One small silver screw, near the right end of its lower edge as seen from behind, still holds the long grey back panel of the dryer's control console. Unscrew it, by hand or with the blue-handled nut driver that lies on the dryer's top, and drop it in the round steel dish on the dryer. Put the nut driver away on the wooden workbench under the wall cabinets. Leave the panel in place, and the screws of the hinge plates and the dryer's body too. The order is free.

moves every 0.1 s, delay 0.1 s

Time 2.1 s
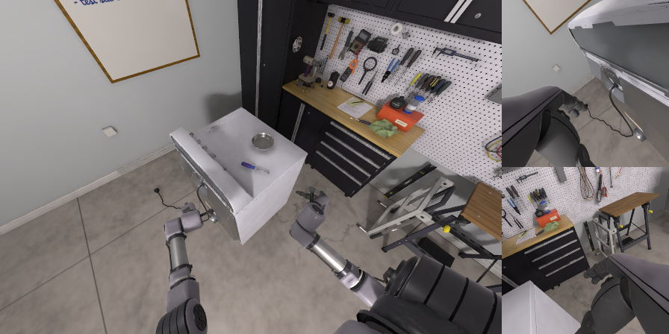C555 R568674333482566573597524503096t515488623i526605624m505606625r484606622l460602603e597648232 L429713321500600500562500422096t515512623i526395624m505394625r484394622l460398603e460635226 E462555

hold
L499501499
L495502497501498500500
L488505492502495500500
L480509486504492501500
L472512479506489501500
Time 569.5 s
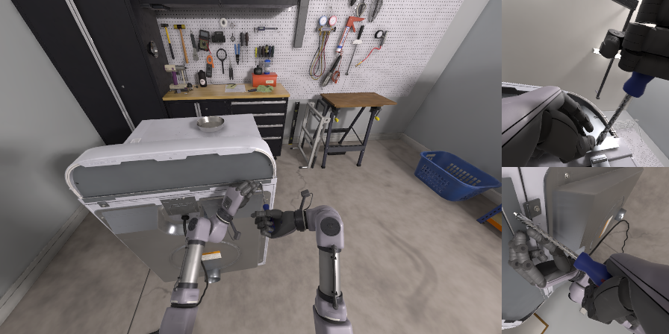C540 R501616326406467505468594514000t519563606i521539565m505538565r489533558l473535552e549646246 L504621360571504570497600498002t516459623i522438625m505445625r489463559l473464554e453644248 E500540

L499502497
hold
hold
hold
R501499501501501501500
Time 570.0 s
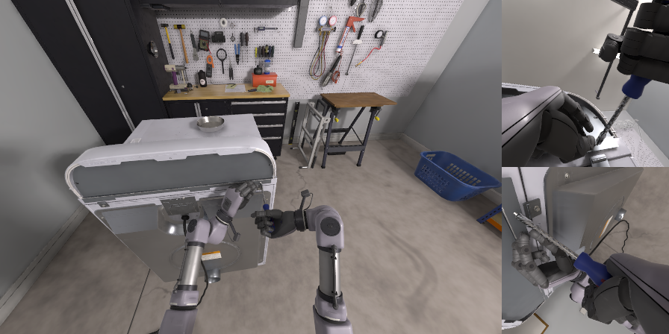C540 R501616326406467505468594514000t519563606i521539565m505538565r489533558l473535552e549646246 L503621359571504570497600498002t516459623i522438625m505445625r489463559l473464554e453645247 E500540

R501499501501501503500
R502499501501501504500
R502498500500501504500
R501499499500501503500
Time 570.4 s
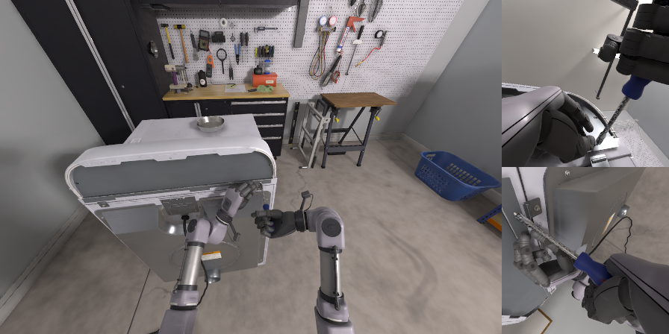C540 R501615326407463505464592514000t519563606i521539565m505538565r489533558l473535552e550647245 L503621359571504570497600498002t516459623i522438625m505445625r489463559l473464554e453645247 E500540

R501500498
R501500497
R502500495
R502500495
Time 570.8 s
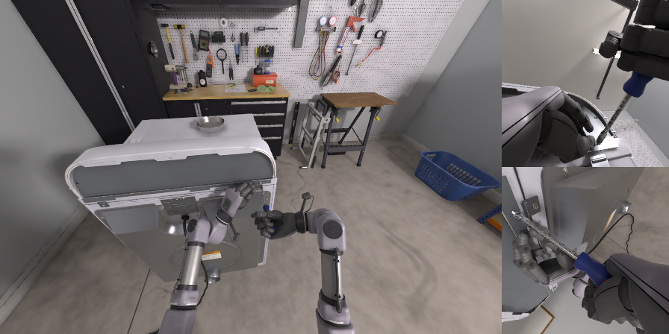C540 R501615325408461505461591514000t519563606i521539565m505538565r489533558l473536553e551647244 L503621359571504570497600498002t516459623i522438625m505445625r489463559l473464554e453645247 E500540

R501500495
R500500496
hold
hold
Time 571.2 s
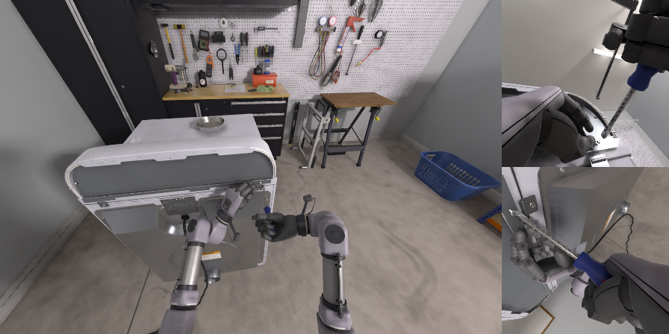C540 R501615323408461506462591515000t519563606i521539565m505538565r489533558l473536553e551648242 L503621359571504570497600498002t516459623i522438625m505445625r489463559l473464554e453645247 E500540

hold
R500500499500500499500 L500503499501498503500
R500500497501500498500 L498506498501495506500
R501500494501500498500 L496508496501493508500
R501500493500500497500 L494509495502491510500
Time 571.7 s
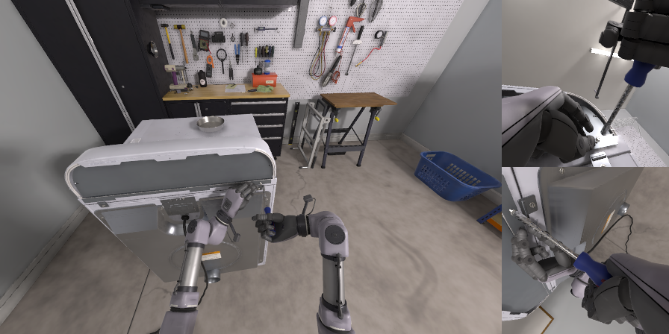C540 R501615323408462505463592515000t519563606i521539565m505538565r489533558l473536553e550649242 L503622358569506572493600498002t516459623i522438625m505445625r489463559l473464554e453646246 E500540

R502500492500500497500 L491509495503490511500
R501500493501500497500 L488508495503488512500
R501500494501500497500 L485506494503487512500
R501500495 L483504493504487511500
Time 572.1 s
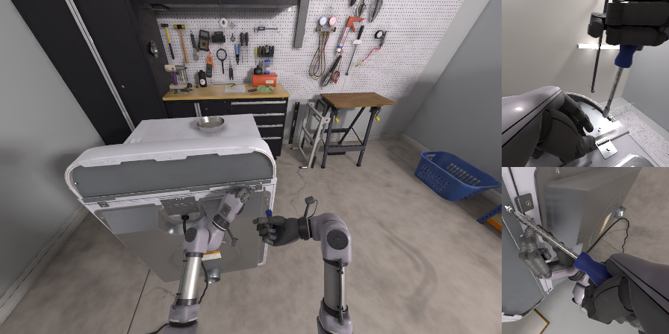C540 R502615320406466505467593516000t519563606i521539565m505538565r489533558l473536553e550650241 L499626357556513582478598500002t516459623i522438625m505445625r489463559l473464554e455650239 E500540

L480502492504486511500
L479500492504486511500
L477497491504486511500
L475495490504486510500
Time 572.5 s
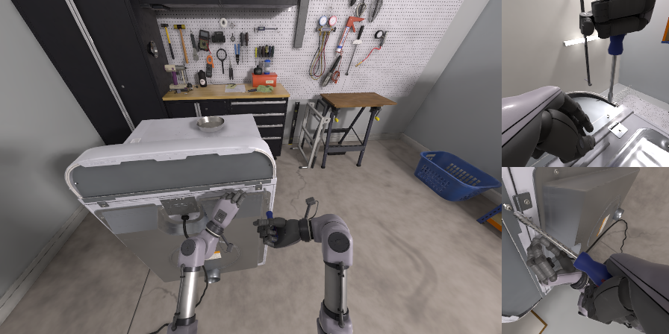C540 R502615318406467505468593516000t519563606i521539565m505538565r489533558l473536553e550650240 L490627354537516592462593499002t516459623i522438625m505445625r489463559l473464554e456654231 E500540

L474493488505485509500
L473492487505485509500
L475491487505486508500
L477490488504488507500
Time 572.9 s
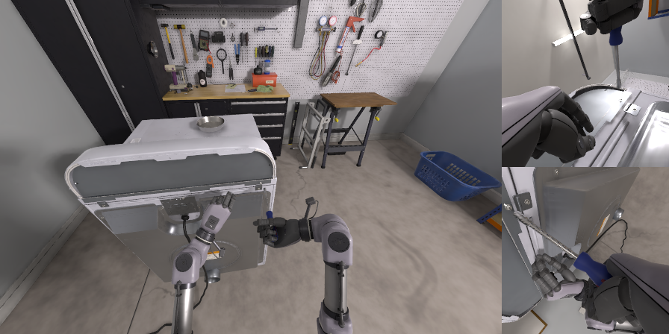C540 R502615319406467505468593516000t519563606i521539565m505538565r489533558l473536553e550650240 L478625349515513598450586496002t516459623i522438625m505445625r489463559l473464554e458657223 E500540

L480491489504490505500
L485493491503492504500
L491496495502495503500
hold
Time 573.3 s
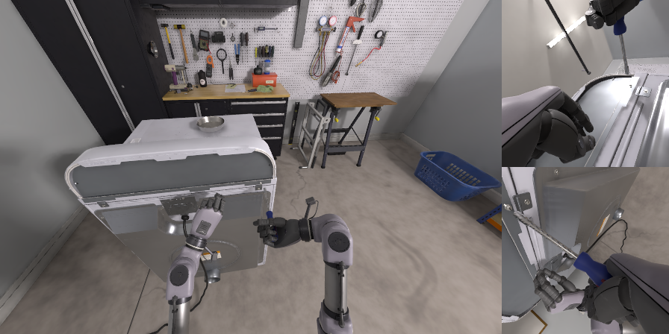C540 R502615319406467505468593516000t519563606i521539565m505538565r489533558l473536553e550650240 L469621345499508600444582493002t516459623i522438625m505445625r489463559l473464554e459658217 E500540

hold
hold
B501496500
B502486500
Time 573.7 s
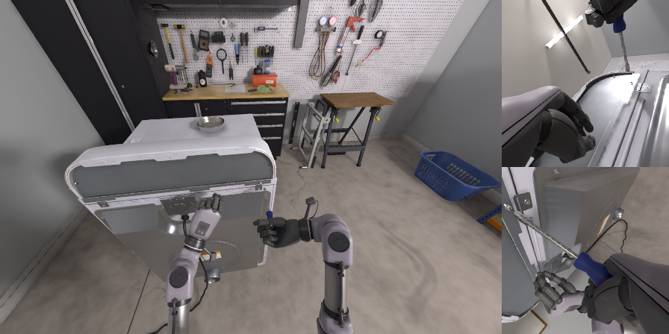C540 R502615319406467505468593516000t519563606i521539565m505538565r489533558l473536553e550650240 L468620344497508600443582492002t516459623i522438625m505445625r489463559l473464554e459658217 E500540

B504471500
R505499501500500499500 B506457500
B508446500
B509441500
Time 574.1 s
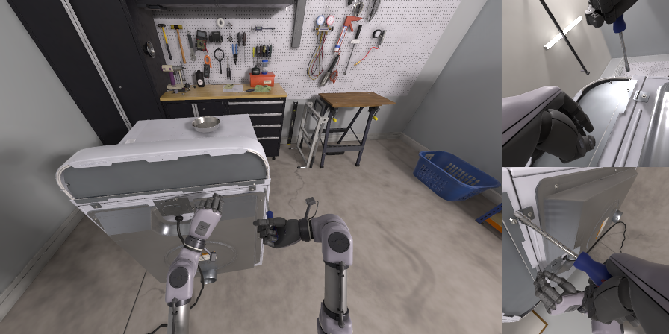C540 R502615318406467505468593516000t519563606i521539565m505538565r489533558l473536553e550650240 L468620344497508600443582492002t516459623i522438625m505445625r489463559l473464554e460658217 E500540

R501500500 B508441499
B507445499
B507452500
B505465500
